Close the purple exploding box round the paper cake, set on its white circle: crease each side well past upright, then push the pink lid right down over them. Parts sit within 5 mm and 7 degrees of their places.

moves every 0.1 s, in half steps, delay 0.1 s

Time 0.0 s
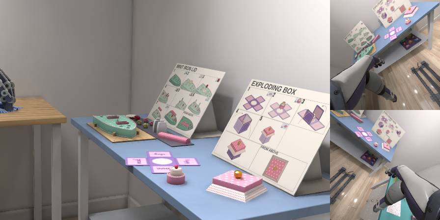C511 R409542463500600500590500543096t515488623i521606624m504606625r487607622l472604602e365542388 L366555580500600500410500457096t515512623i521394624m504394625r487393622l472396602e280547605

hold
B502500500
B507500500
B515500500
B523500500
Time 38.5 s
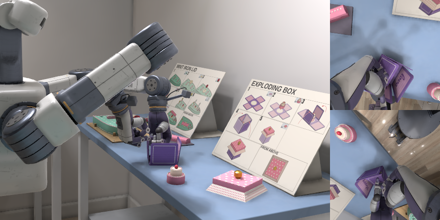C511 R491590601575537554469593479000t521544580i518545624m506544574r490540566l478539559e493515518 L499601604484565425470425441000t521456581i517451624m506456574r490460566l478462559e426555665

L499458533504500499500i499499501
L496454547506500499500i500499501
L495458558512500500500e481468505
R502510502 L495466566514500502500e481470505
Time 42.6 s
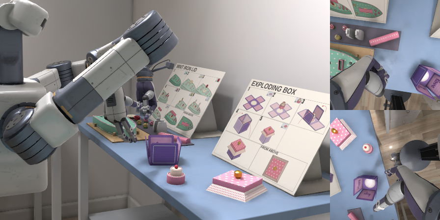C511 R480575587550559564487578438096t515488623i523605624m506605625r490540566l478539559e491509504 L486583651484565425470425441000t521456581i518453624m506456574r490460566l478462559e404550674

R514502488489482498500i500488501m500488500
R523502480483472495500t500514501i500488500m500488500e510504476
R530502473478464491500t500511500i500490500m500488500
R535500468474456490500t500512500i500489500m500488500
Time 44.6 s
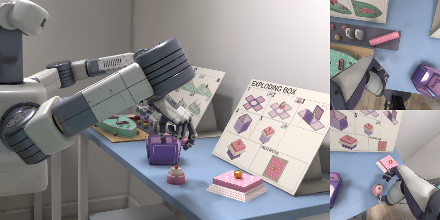C511 R510583557497599516597507476051t515514624i523580625m506580625r490540566l479539560e500522474 L486583651484565425470425441000t521456581i518453624m506456574r490460566l478462559e404550674

R504536499478462491500
R500528502485472494500
R500520502489482496500
R498510500494490499500
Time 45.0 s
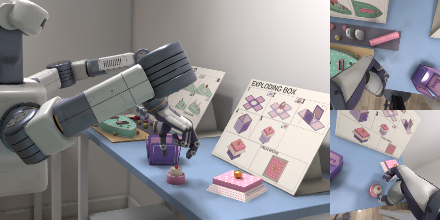C511 R511589556499600502600501499051t515514624i523580625m506580625r490540566l479539560e501523475 L486583651484565425470425441000t521456581i518453624m506456574r490460566l478462559e404550674

R498504500
hold
hold
R500518500t500504500i500499500m500499500
R500538500t500509499i500497500m500497499r500500498l500500498
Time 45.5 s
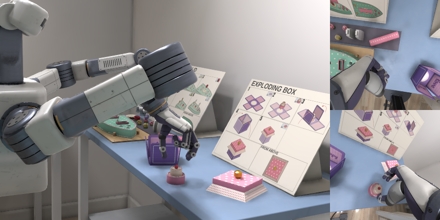C511 R511590556500600500600500502051t515514624i523580625m506580625r490540566l479539560e501524475 L486583651484565425470425441000t521456581i518453624m506456574r490460566l478462559e404550674

R502546500t500503500i500499500m500499500r500501500l501500500
R502540500t500506499i500497500m500497500r500500498l500500499
R502528500t500497500i500499500m500499500r500500501l500500501
R500518500m500499500
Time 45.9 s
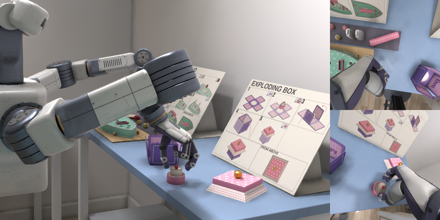C511 R511599556499600500600501502043t515520624i523578625m506577625r490540565l479539559e503527477 L486583651484565425470425441000t521456581i518453624m506456574r490460566l478462559e404550674

R500510500
hold
hold
Rt500505500i500494500m500495500
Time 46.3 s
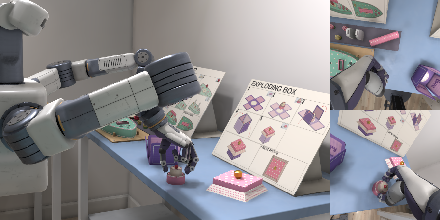C511 R511600556500600500600500502045t515517624i523577625m506577625r490540566l478539560e504529478 L486583651484565425470425441000t521456581i518453624m506456574r490460566l478462559e404550674

Rt500501500i500499500m500500501
Rt500506500i500498500m500498500r500500498l501500499
Rt500503500i500495500m500495500r500500501l501500500
Ri500495500m500495500r500500501
